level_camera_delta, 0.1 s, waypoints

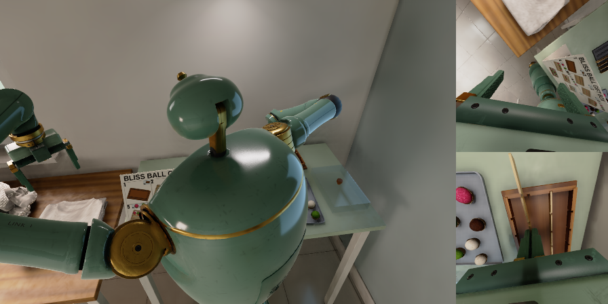R 199 805 1030, 0 100 0, -25 0 97, 2. L -503 458 516, 0 100 0, 69 0 72, 110. Base. Camera 891, -2 61 79, 100 3 0

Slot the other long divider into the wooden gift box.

R534506506501511499498 L499500500500500500500 B500500500
